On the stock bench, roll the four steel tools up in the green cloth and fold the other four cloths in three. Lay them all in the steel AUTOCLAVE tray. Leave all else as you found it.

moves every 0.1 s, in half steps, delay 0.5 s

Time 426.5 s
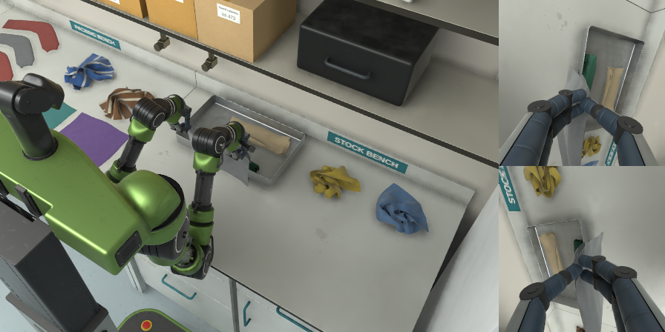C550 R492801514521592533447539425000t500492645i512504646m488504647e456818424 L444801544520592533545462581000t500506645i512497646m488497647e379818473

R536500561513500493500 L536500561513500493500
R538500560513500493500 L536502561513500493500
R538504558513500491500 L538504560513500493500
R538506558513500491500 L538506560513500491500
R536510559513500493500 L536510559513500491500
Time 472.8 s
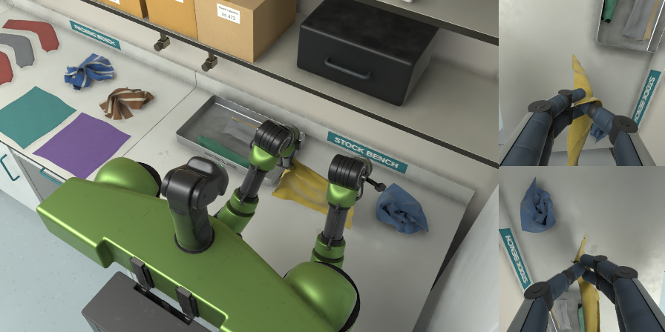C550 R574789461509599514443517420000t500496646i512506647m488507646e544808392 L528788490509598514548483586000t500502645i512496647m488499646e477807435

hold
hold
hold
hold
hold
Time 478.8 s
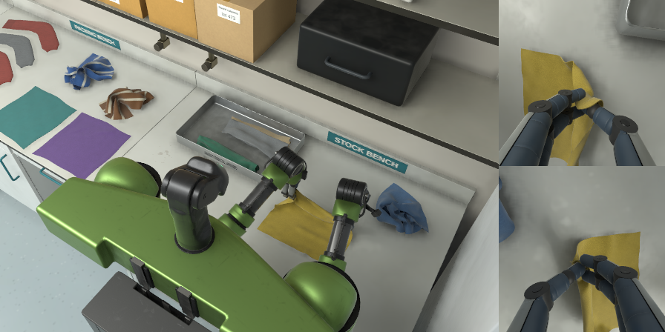C550 R580842471497600494442493419000t500496645i512506647m488506646e544813383 L534843501496600495549507587000t500502645i512496647m488499646e468813432

R522532534492500505500 L522532534492500505500
R519524526492500505500 L517524526494500505500
R512514517 L510514517
R505506508 L503506508498500502500
hold
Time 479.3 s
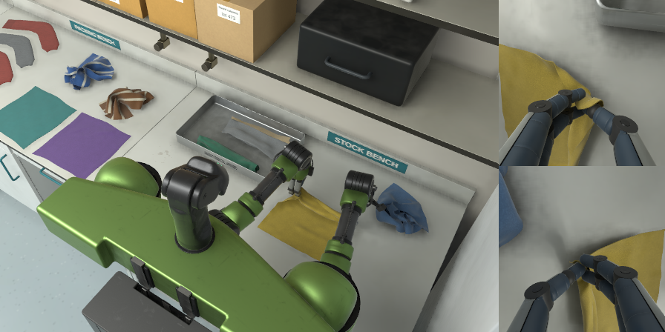C550 R586851480492599487443485419000t500496645i512506647m488506646e549806393 L540851510492599487548515586000t500502645i512496647m488499646e475806440

hold
hold
hold
R500500500 L500500502
R502502502 L502500502500498500500
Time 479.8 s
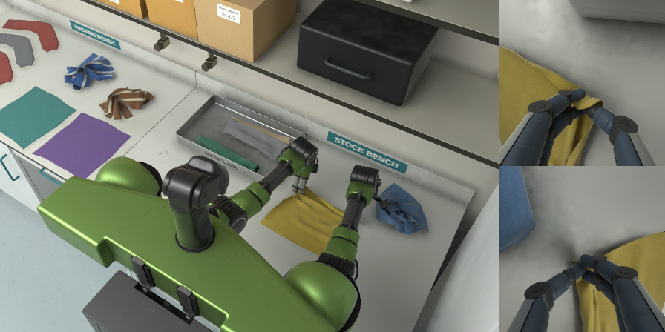C550 R590856486489598482443479420000t500496645i512506647m488506646e553798401 L543856515488598483548521585000t500502645i512496647m488499646e481799447

R502502504 L502502504
R502504504 L504502504
R502504504 L504502504
R502504504 L502502504500500498500
hold
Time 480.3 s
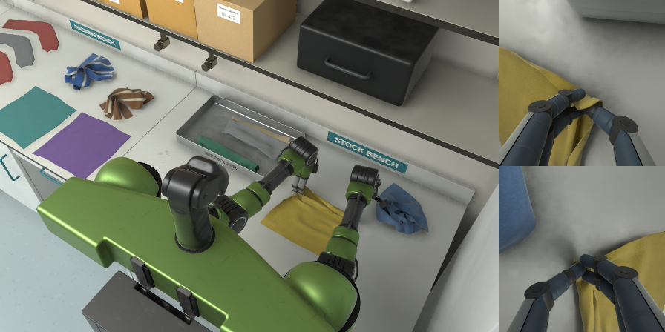C550 R590856486489598482444479420000t500496645i512506647m488506646e553798401 L543856515488598483548521585000t500502645i512496647m488499646e481799447

hold
L500498500
hold
hold
hold
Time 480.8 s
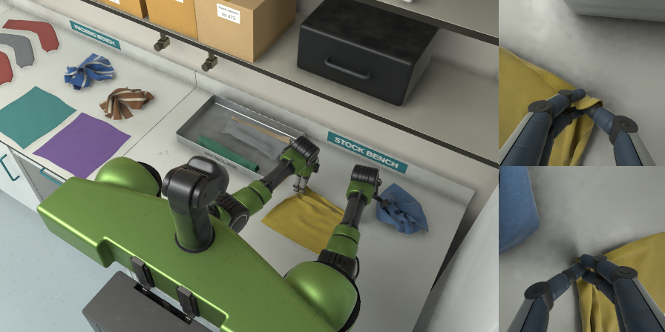C550 R590857487489598482444479420000t500496645i512506647m488506646e554797402 L544857516489598483547521586000t500502645i512496647m488499646e482797448

R500498498502500500500t500521488i500483491 L498498500i500518491
R502496498t500511492i500491494m500494496 L496498500t500490493i500509495m500506496
R504496500t500493498i500507498m500508499 L496498502502500500500t500509499i500492499m500489500
R504496500504500498500t500480500i500517500m500518501 L496496502504500498500t500522500i500484499m500480500
R504496500t500477502i500519501m500520502 L496496504t500523501i500481500
R504496500504500498500 Lt500520501i500482500m500483501
Rt500493500i500506500m500506500 L496496502502500498500t500508501i500490501
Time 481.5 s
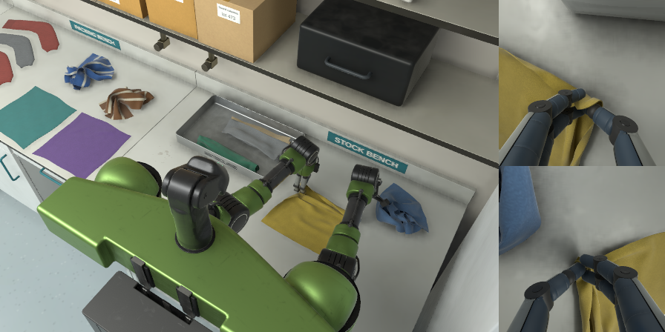C550 R590857487489598482443479420000t500496645i512506647m488506646e554797402 L544857517489598483548521585000t500502645i512496647m488499646e482797448

R504496500m500501500 L496496502504500500500t500502501
R502496498502500500500 Lt500499500
L498498500502500500500t500499500
R500498498
hold
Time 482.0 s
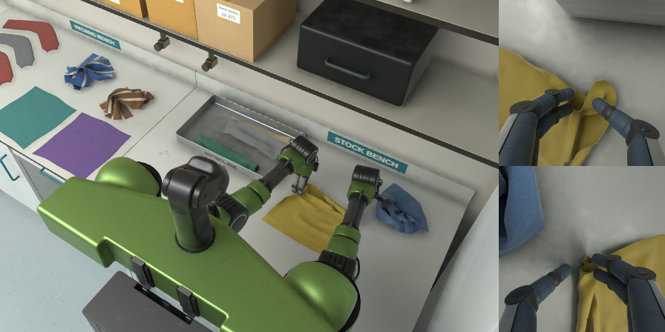C550 R591857488490598484443481420031t500475646i512523647m488524646e554797402 L544857518490598484548519586028t500525645i512479646m488480646e481798448

hold
hold
R506492497504500498500 L497492506502500498500
R514484499506500495500 L495484515506500495500
R518472496509500493500 L490472519509500493500
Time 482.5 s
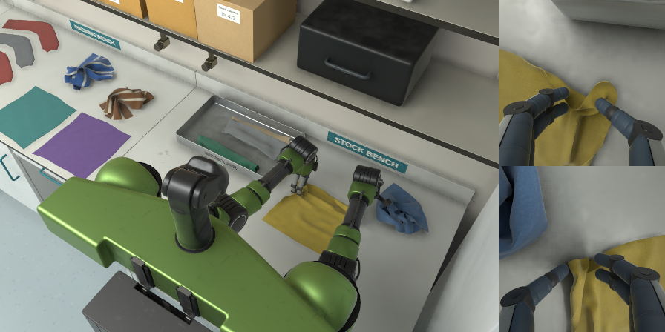C550 R592856488490598485443482420034t500474645i512525647m488525646e554798402 L544857518490598485548517586035t500526646i512474647m488475646e481798448

R516460496513500491500 L486462520513500493500
R507450491515500490500 L479454512513500493500
R499444488513500491500 L476448504513500493500
R490444485511500491500 L474446497511500493500
R486444481511500493500 L473446491511500493500
R482448478509500493500 L470448483509500493500
R475454472508500495500 L469454475508500495500
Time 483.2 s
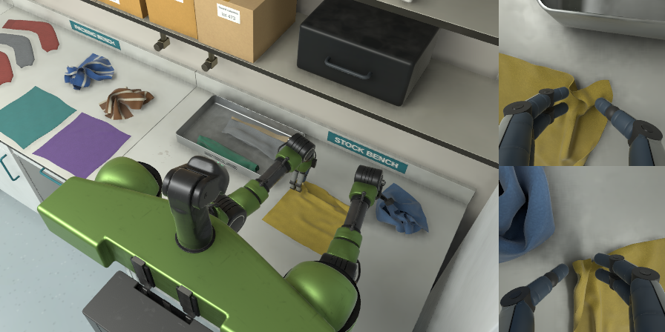C550 R595853488493599489443488419034t500474645i512525647m488525646e554799400 L543853521493599489548513587035t500526646i512474647m488475646e479799448

R469462469 L470458467
R462470466 L470466461
R460476464 L469474455
R460482464 L471478455500500500500
R464486467 L474486458
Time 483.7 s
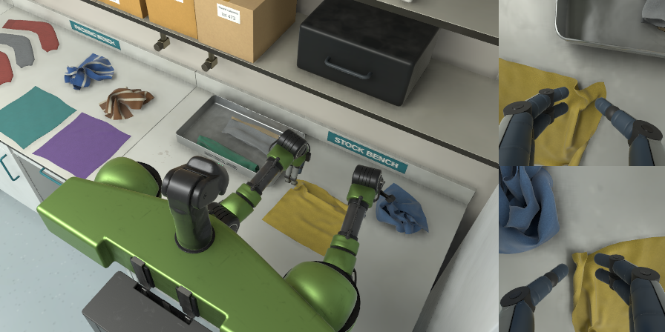C550 R593842485500600499442499418034t500474645i512525647m488525646e550806393 L538842521499600498549502587035t500526646i512474647m488475646e473806442

R469490473 L478488466
R480494482 L486494477
L491496487
hold
hold
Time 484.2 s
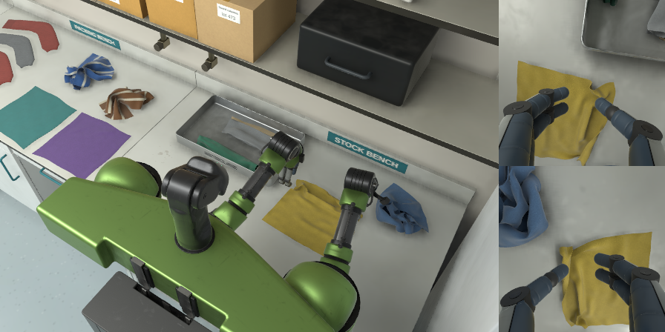C550 R587837480501600500442501418034t500474645i512525647m488525646e547809388 L533837514500600500549500587035t500526646i512474647m488475646e469810438

hold
R498504500t500503500i500496500m500496500 L504504504t500503500i500498500m500497500
R496510504t500511500i500490500m500490500 L509508509
R495520509t500505499i500496499m500496499 L516516516i500498500
R495526513t500501500i500498500m500498500 L520522520
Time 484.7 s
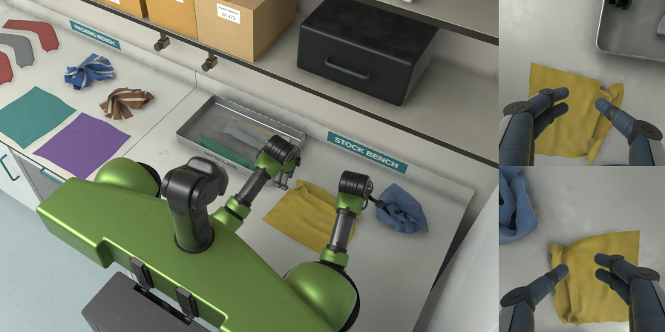C550 R583836476500600500442500418034t500474645i512525647m488525646e545811386 L530836510500600500549500587035t500526646i512474647m488475646e467812435

R495530515500498500500t500502500i500499500m500498500 L523526524
R495532513t500508498i500493499m500494499 L525526524502502500500
R495532513t500502500i500497500m500498500 L523526524
R495532511t500501500m500499500 L522528522
R495532511500498500500t500507498i500494498m500494498 L522530520
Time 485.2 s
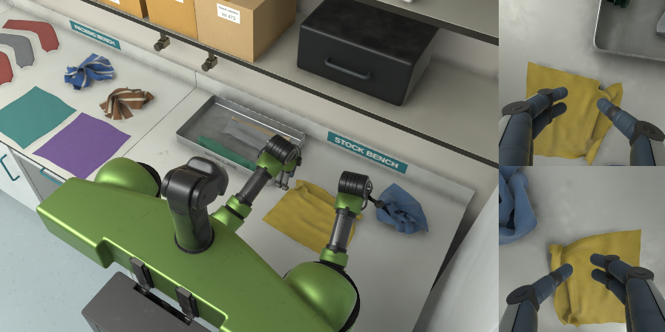C550 R583837477500600500442500418021t500481645i512519647m488519646e545811386 L531837511500600500549500587039t500529646i512473647m488472647e468811436

R497534510t500501501i500499500m500499500 L522532516
R497534510t500503499i500496499m500497499 L519536512
R499536508t500509497i500492498m500492498 L517536510502502498500
R499534506t500501500i500499500m500500501 L515538507
R498534504t500505498i500496499m500496499 L512540503
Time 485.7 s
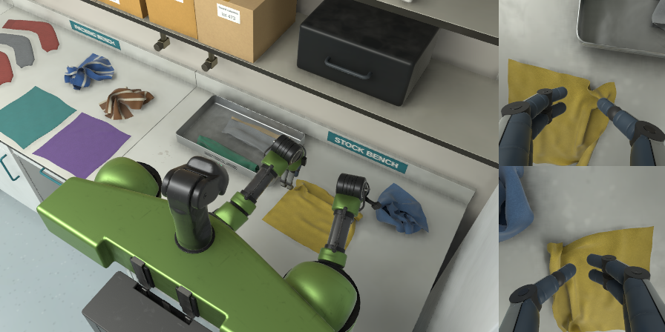C550 R582844480500600500443500418015t500483644i512515646m488516646e545811386 L536843516500600500549500587040t500529646i512472647m488472647e471809439

R498530504t500493503i500506502m500505502 L510536501
R498524502 L508530499
R500516500 L506520497
hold
hold
